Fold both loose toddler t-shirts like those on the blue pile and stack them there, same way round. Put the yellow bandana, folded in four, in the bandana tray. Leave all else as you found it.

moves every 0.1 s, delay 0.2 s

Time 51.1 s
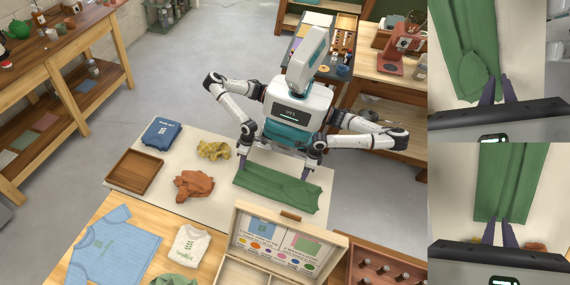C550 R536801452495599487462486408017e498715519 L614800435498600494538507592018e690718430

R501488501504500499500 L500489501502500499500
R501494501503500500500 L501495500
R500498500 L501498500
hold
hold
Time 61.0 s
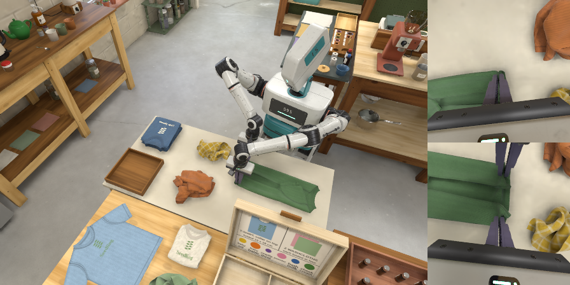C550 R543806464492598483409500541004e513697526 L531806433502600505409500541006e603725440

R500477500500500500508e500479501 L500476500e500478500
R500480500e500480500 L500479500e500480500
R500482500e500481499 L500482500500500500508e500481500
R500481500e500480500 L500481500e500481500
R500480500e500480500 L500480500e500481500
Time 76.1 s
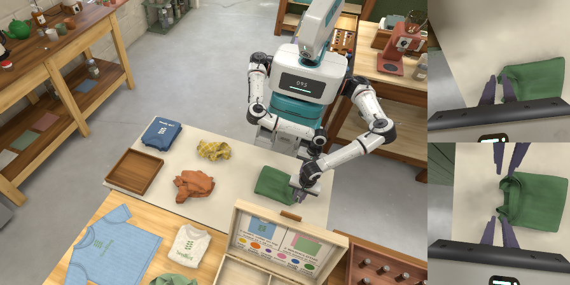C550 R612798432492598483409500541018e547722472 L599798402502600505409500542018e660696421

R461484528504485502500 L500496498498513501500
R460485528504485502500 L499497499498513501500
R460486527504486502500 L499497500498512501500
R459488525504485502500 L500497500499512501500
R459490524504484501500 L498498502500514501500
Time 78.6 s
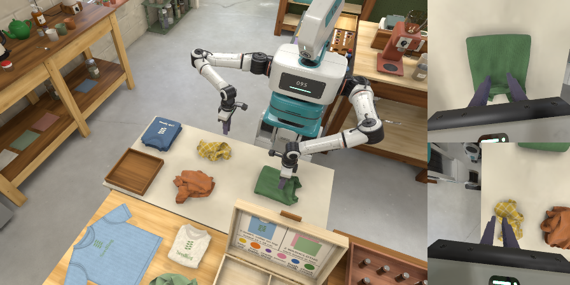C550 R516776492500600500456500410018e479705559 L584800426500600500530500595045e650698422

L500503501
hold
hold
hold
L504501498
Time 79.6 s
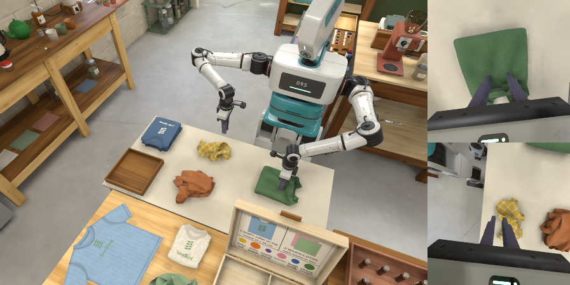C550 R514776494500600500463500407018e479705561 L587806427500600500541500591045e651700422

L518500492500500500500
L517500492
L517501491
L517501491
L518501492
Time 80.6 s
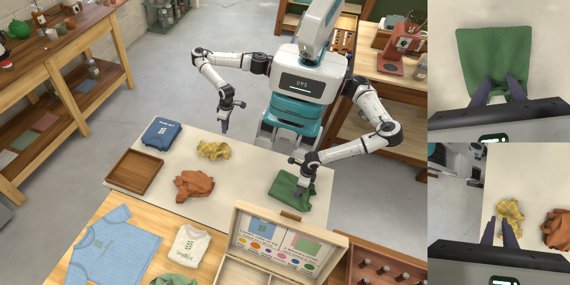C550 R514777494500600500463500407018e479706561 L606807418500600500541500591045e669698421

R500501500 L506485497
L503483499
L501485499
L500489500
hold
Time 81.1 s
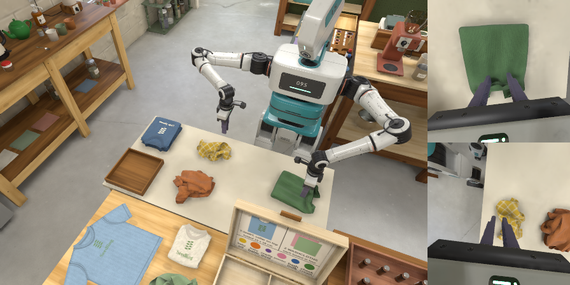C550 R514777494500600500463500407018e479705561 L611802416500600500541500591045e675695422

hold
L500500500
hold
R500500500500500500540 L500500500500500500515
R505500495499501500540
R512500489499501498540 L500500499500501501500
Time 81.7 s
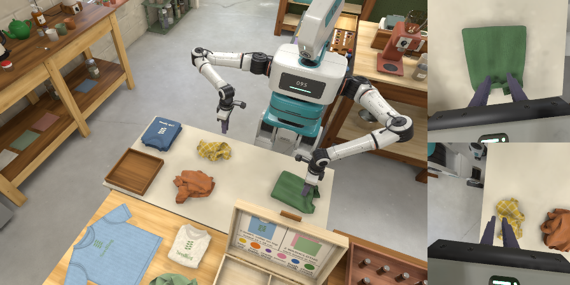C550 R514777494500600500463500407018e479705561 L611798415500600500541500591045e676694422

R521501482498501497540 L499501499
R529503475497502496521 L499501499501501502500
R533504471497502495500 L499501498501501502500
R534504470497502494500 L499501498501501502500
R534505470497502494500 L499501499501501502500
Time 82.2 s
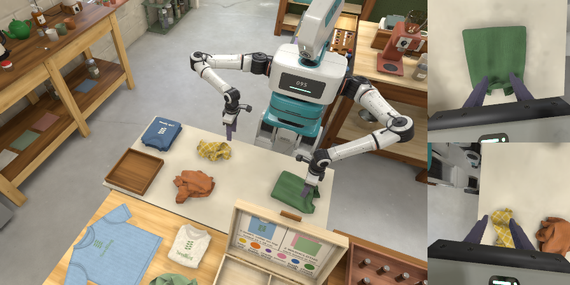C550 R524777485505600497460499408060e478705551 L611798415498600501543500590060e677694422

R533506471497502494500 L499501499501501502500
R532506471497502495500e506503465 L499502499501501501500
R532506471496502495500 L500502499501502501500
R532506470496502495500 L500502500501501502500
R532507470497502494500 L500502500501501502500
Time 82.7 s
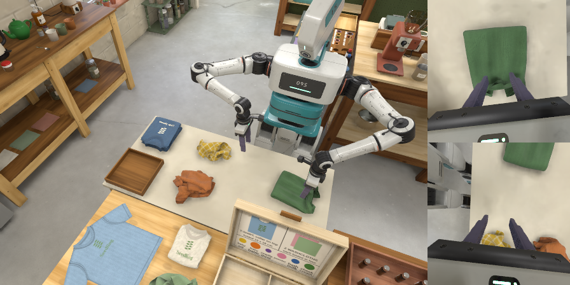C550 R541780470514599493457499410060e480707530 L610799414495600502544500590060e679695422

R532509470497502494500 L500502500501501502500
R531510470497502495500
R531510470497501495500e515508471 L500502500501501501500
R531511470497501495500 L500502500501501501500
R530512470497502495500 L500502500501501502500
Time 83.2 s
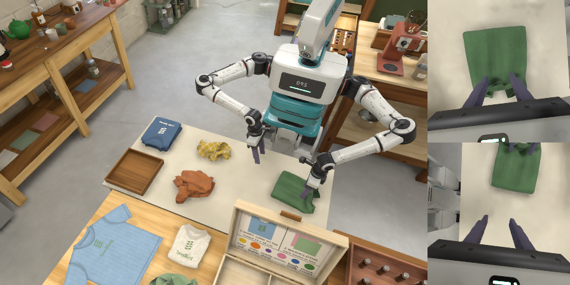C550 R560785453524596486454499411060e487713513 L610800414492600504546500589060e681697422

R530513470497502494500 L500502500501501502500
R530515471496502494500 L500503500501501502500
R529517472496503493500 L500504500501501502500
R528521475497502495500 L501505500501501502500
R526525478498501498500 L501505500501502502500
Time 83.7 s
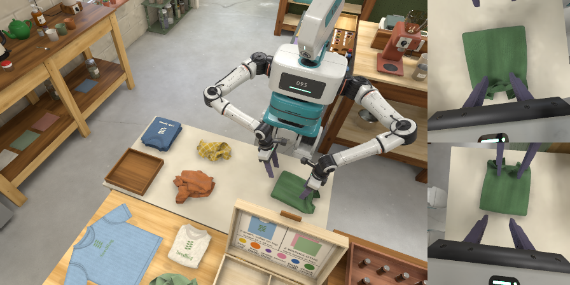C550 R577793437533592481451500413060e497720499 L610801414489599506548500588060e682698422

R520524484 L501505499501502502500
R512520490 L501504499501501502500
R505513495 L500503500
hold
R500501500
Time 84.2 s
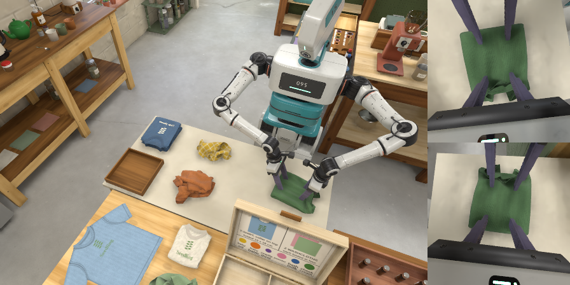C550 R588804428536591479449500414060e508728491 L611804414486599508550500586060e684701423

hold
hold
R500503500
R499505500
R500505500
R500505500
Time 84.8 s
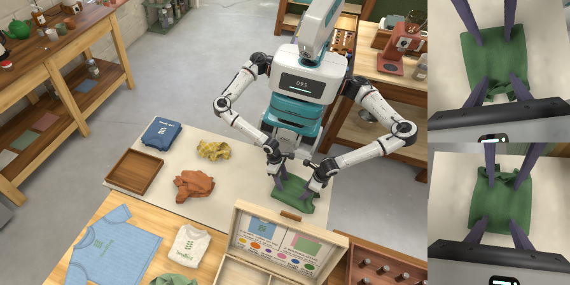C550 R588805427536591478449500414060e509729491 L611804414486599509550500586060e685701423

hold
hold
hold
L502503499
L504505497
L508505495
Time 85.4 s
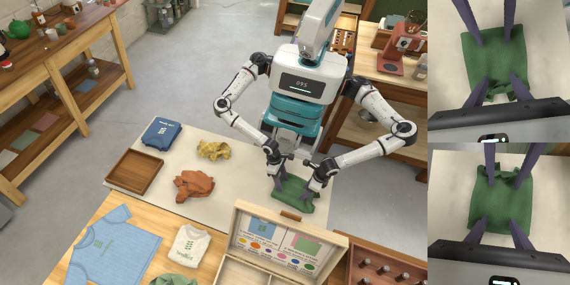C550 R588807427536591478449500414060e509730491 L611804414486599508550500586060e684701423

L512504493
L514503492
L514502492
L514501492
L514501491
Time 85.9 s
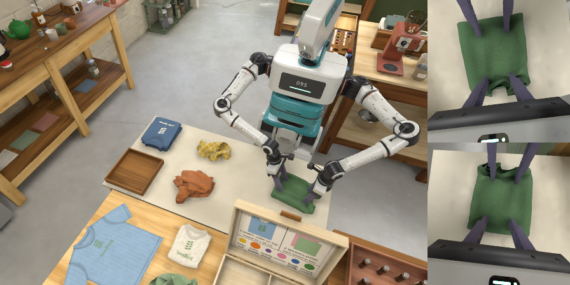C550 R588807427536591478449499414060e509730491 L616806411485599509550500586060e688702424

L514502491e509500503
L514502492e508499503
L513502492e508499503
L513502491e508501503
L514502491e508501503
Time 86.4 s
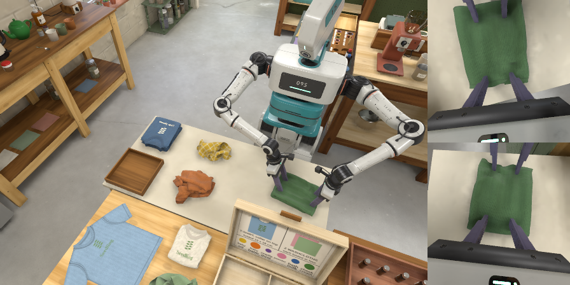C550 R588807427536591478449499414060e509730491 L624807407485599509550500586060e693702425

L514501492e507500503
L514501492
L513499492
L511495493
L508492494
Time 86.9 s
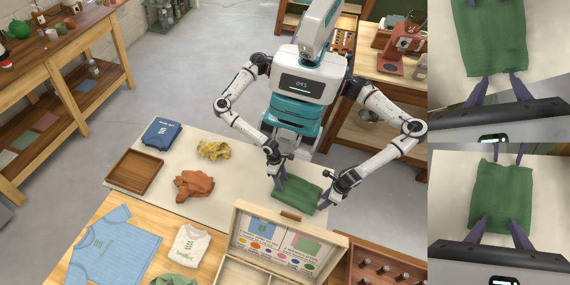C550 R588807427536591478449499414060e509730491 L632808402485599509550500586060e698703427

L504489496
L502486499
L501484500
L500484500
L500488500
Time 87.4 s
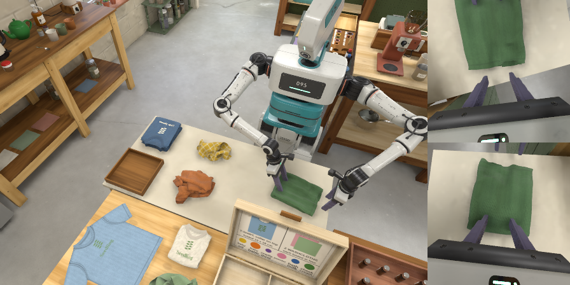C550 R588807427536591478449500414060e509730491 L635802400485599508550500586060e701701429

L500492500
L500496500
hold
hold
hold
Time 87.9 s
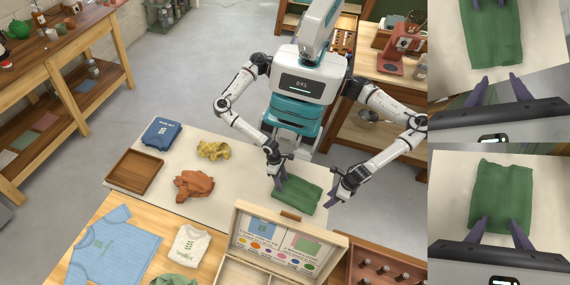C550 R588807427536591478449499414060e509730491 L635797400485599508550500586060e703699430

R496493503501499501500e497491500 L495499503499501499540
R490482507502498503500 L489497507498501498500
R481474514502498505500 L481497512498500496500
R473470520502498506500 L475499515498500496500
R467473526502498506500 L474500515498500496500
R464478529502498505500 L477501513498500497500
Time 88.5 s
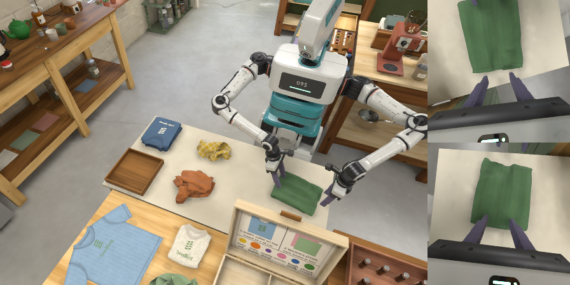C550 R585802429534592480451499413060e505724492 L632796402488599507551500586060e699697428

R462482530502498505500 L478502512498500497500
R462484531502498505500 L479502512498500497500
R462485531502498504500 L481502511e477495495
R462486531502498504500 L482502510499500498500e479496496
R461488531502499504500 L484502508498500498500e478499496
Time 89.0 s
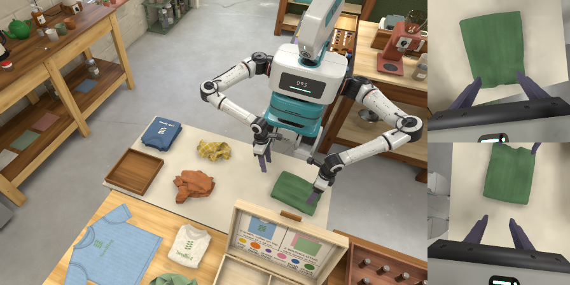C550 R566789444525595483454496411060e491715505 L618796409495600503551500586100e686696423

R461489531502499504500 L486502508498500498500
R460491531501498504500 L488503507499500498500
R461492531501498503500 L491504505
R461492531500499502500 L492505505
R461492530500499502500 L493506505
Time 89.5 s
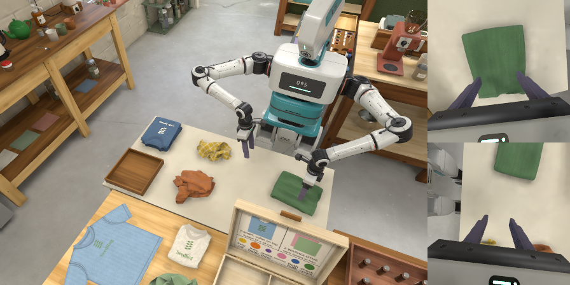C550 R545782461518597486457495410060e481709528 L609798414499600500551500586100e675694421

R461493530500498501500 L493507504
R460494530499498501500 L494508503
R460496531 L495510503
R462497529500499502500 L496510502
R469498523500498502500 L498508501
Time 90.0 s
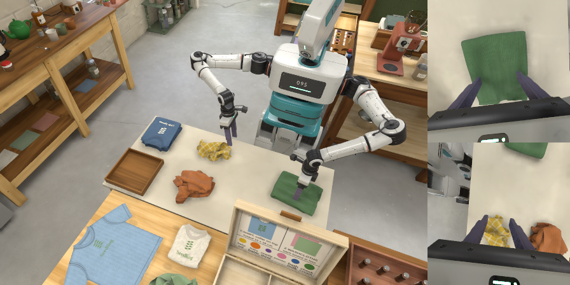C550 R523778478516598485460493409060e479707557 L605801417500600500551500586100e670697421

R478499517 L500506501
R488500509 L500504500
hold
hold
hold
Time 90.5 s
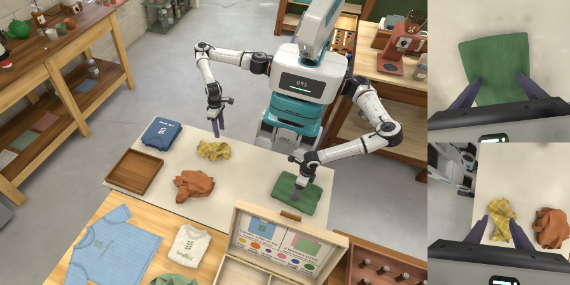C550 R506776490514598485462491408060e483705574 L604805418500600500551500586100e668699421

R500500500
L500501500
L500504500
L500506500
L500506500
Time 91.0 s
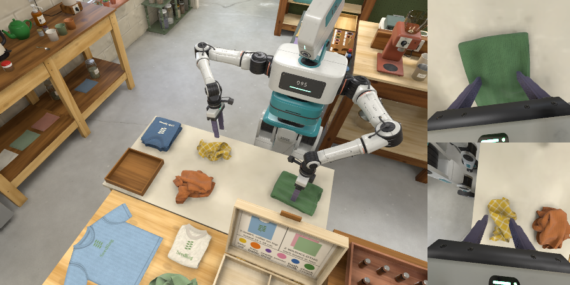C550 R506776490514598485462491408060e483705574 L604805418500600500551500586100e668699421

L500505500
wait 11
L501502500
hold
hold
L499502503500497500500
L497502506500493499500
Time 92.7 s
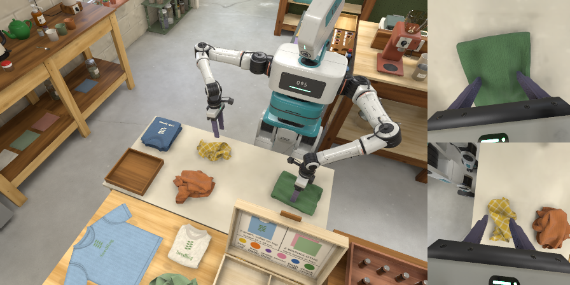C550 R506776490514598485462491408060e483705574 L604808418500600500551500586100e668701420

L494502510500490499500
L492502512500487500500
L490502513500485500500
L488502514501485500500e485498501
L486502516501485500500e485500501
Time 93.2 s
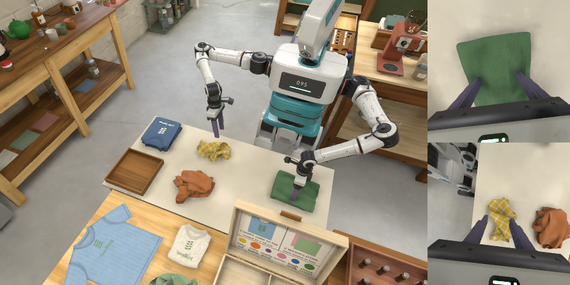C550 R506776490514598485462491408060e483705574 L602808420500600499541500591100e665701420

L484501517500484500500e485503501
L483502519500485500500e481503502
L482502519501485500500e480500503
L482501518501484501500e482501503
L483502518500484501500e483503503
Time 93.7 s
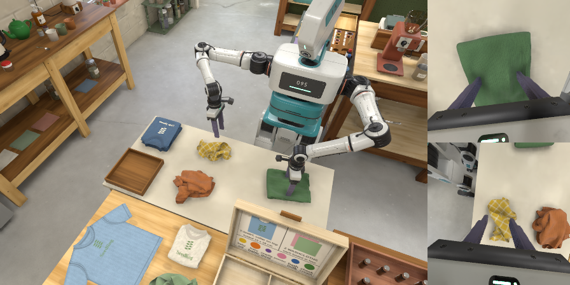C550 R506776490514598485462491408060e483705574 L595808428501600499513501599100e656701421

L484502517500485500500
L485502516501485500500
L485502516501485500500
L485501516500485500500
L485501517500484500500
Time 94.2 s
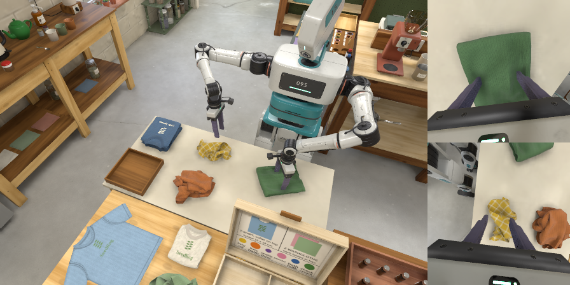C550 R506776490514598485462491408060e483706574 L586808436500600499485501599100e647701423

L485502517501484501500
L485502516501485501500
L486502515500485500500
L487502516500485500500
L487501516501484500500
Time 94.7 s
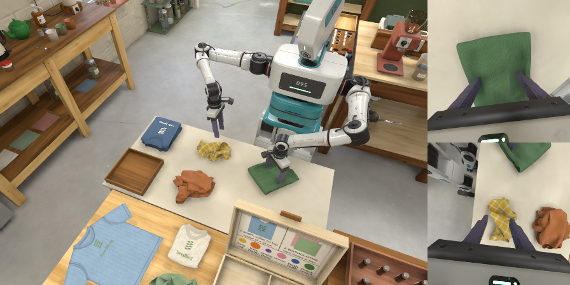C550 R506776490514598485462491408060e483706574 L577808445500600500454500589100e639703425

L488501515501484500500
L489502515500485500500
L489502516500485500500
L489501515500484500500
L490501515500484501500
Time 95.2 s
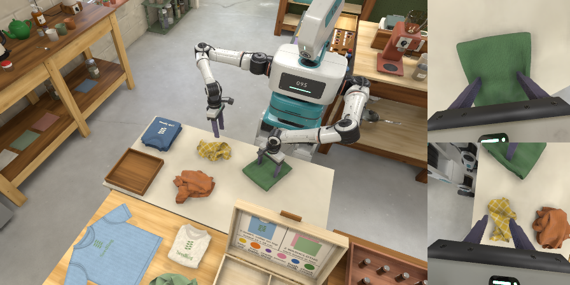C550 R506776490514598485462491408060e483706574 L570808453501600500431501572100e631704429

L491502515501485501500
L491502515501485500500
L491501514501485500500
L493501512500488500500
L495502508500491500500
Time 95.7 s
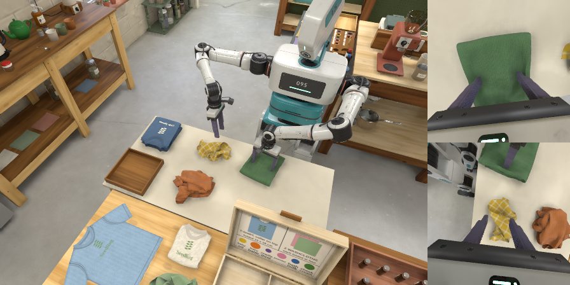C550 R506776490514598485462491408060e483706574 L565808460500600500413500550100e625705432

L498502505
Le498499501
hold
hold
hold
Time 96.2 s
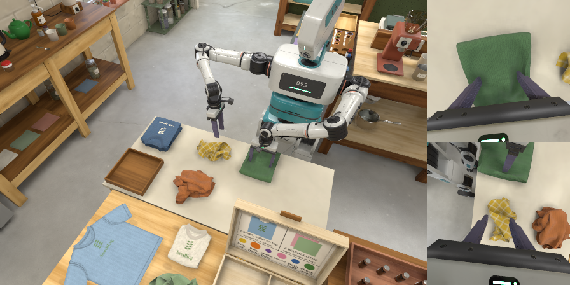C550 R506776490514598485462491408060e483706574 L563808463500600500407500538100e622705434

L501501504
L503501509501499500500
L505502514
L506502517
L507501518
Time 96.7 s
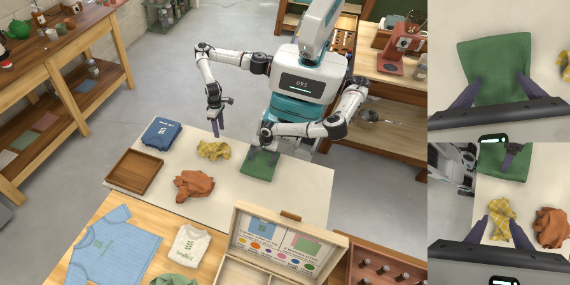C550 R506776490514598485462491408060e483706574 L564808466500600500407500537100e622705434

L508501518
L508502518500499500500
L508502518
L507501515
L505501511
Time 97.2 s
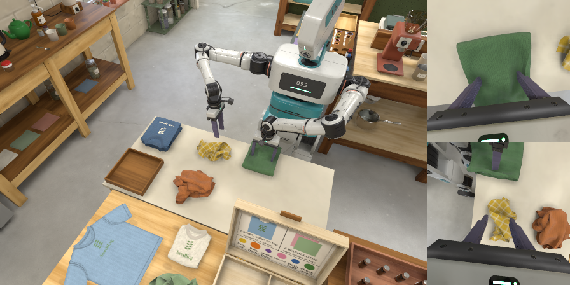C550 R506776490514598485462491408060e483706574 L567808474500600499407500536100e620704435

hold
hold
hold
L501491501501501500500
L501480501501503500500
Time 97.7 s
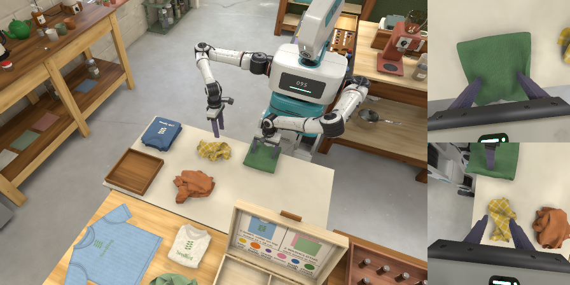C550 R506776490514598485462491408060e483706574 L569808478500600499407500536100e619704436

L501474500500507500500
L503473499500511500500
L509476497500514500500
L515480495500517499500
L522482492500518499500
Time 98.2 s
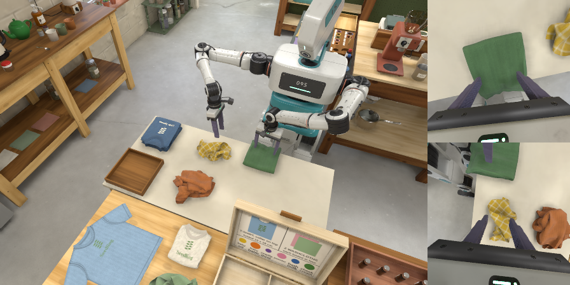C550 R506776490514598485462491408060e483706574 L570796478499600500412500548100e622698435

L525482491500518500500e524484489
L528483491500519500500e526483490
L529485491500519500500e528487490
L527488491500518500500e528489491
L524490491500518500500
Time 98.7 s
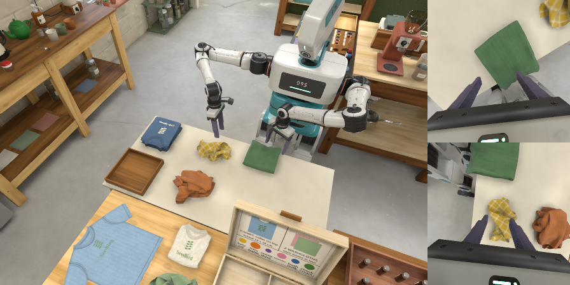C550 R506776490514598485462491408060e483706574 L583786474499600500434500575100e633689429

L521492492500518501500
L518493492500517503500
L517495492500517503500
L516495492500518503500
L516495491500518504500
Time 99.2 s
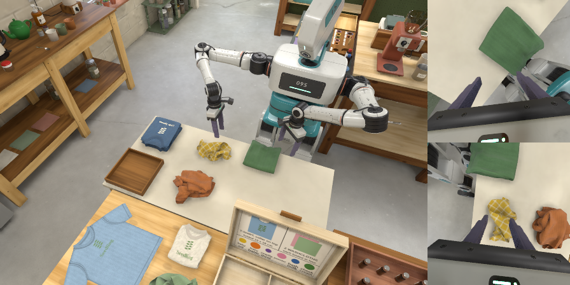C550 R506776490514598485462491408060e483706574 L595781469496600500463498593100e649685425

L517496490500517504500
L516496489500518504500
L516496489500518504500
L517498489500518503500e536500503
L516499489500517503500
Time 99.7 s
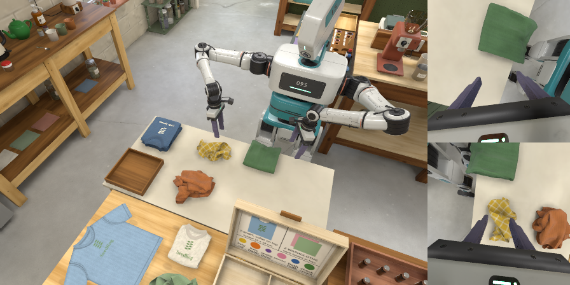C550 R506776490514598485462491408060e483706574 L604779464488599503497497600100e668685423

L513498491500514503500
L510499494500510502500
L505500497499505501500
hold
hold
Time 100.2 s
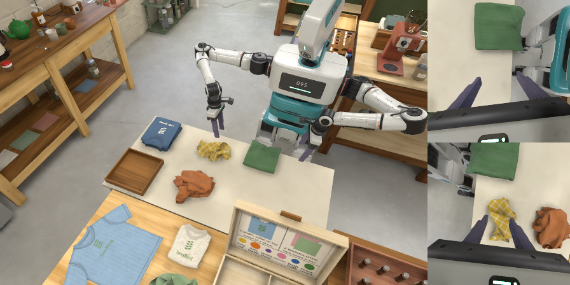C550 R506776490514598485462491408060e483706574 L611778460484598507522497597100e686686425

hold
B499500500
B492500500
B482500500
B478500500
R501499502499500500500 B485500500
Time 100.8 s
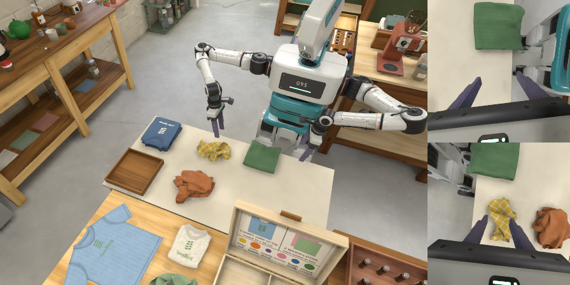C550 R506776491514598485462491408060e484706575 L611778460484599506523498597100e687686427

B495500503
B499500510
B499500518
B497500527
R501499500 B495500535
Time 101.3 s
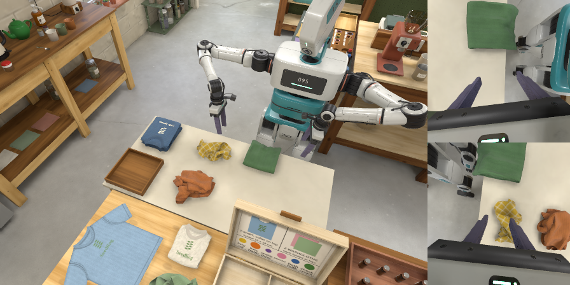C550 R510777496514598485463491407060e486706580 L615778466484599506521498598100e691686433

B493500543
R500500499 B492499551
L501500500 B492499558
B491500563
B490500568
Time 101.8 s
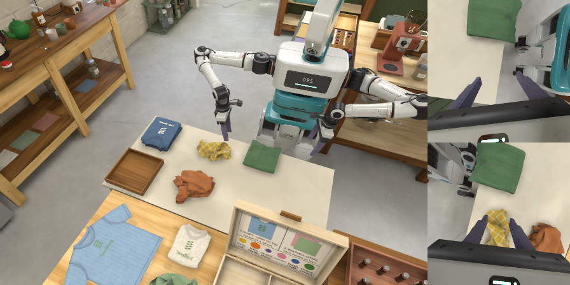C550 R519776483516598487477491403060e483706563 L627778469483599503507498600100e706686448

R501500500 B489499572
B489499576
R500500500 B489499579
B489499581
B488499581
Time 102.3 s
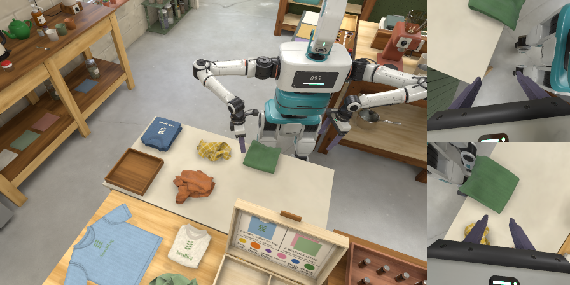C550 R539776464519598492503491400060e483706531 L647778479483598499481498598100e730687479

B488499580
B488499579
B489499578
B490500575
B490500570
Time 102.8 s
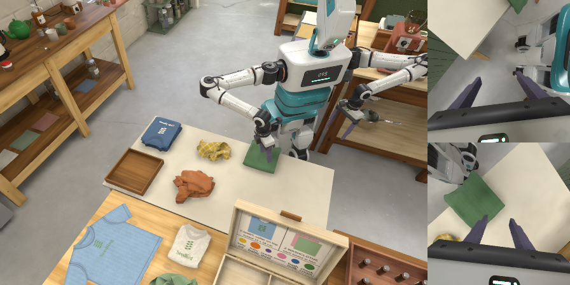C550 R568776450521598498533491406060e494706497 L666778497484598494452498588100e745687522

B491499565
B491499560
B492500554
B493500546
B495500539
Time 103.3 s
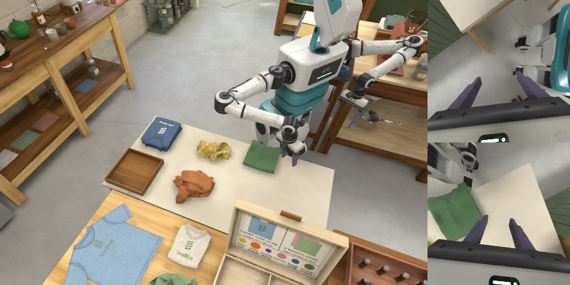C550 R595776444521598504557491418060e512706471 L678778516486598490431498572100e747687560

R499500499 B496500531
B497500523
R499500500 B498500514
L499500499
B499500496
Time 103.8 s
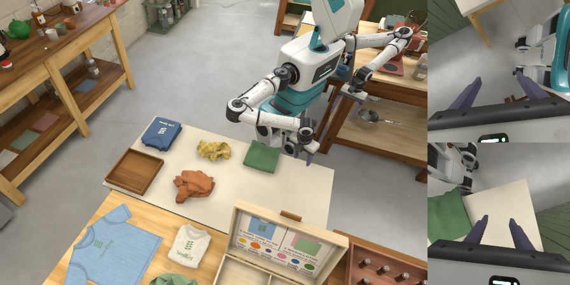C550 R609776445520598506567491426060e523706459 L682778526488598488422498562100e744687581

B498500487
B496500478
R499500500 B495500469
B494500460
R499500500 B493500453
